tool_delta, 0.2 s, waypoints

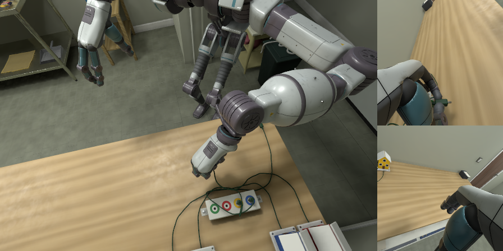R -268 368 440, 0 100 0, -56 0 -83, 119, tips 21 -14 152, 30 130 154, 6 130 155. L 23 597 170, 16 98 -8, 80 -8 60, 0, tips 24 -42 133, 27 -69 137, 9 -56 79. Base. Camera 1540, -8 87 49, 100 9 0

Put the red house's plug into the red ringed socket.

R500500500t500500500 L471487498501480490501t505472483i506528479m500500499 B500500500
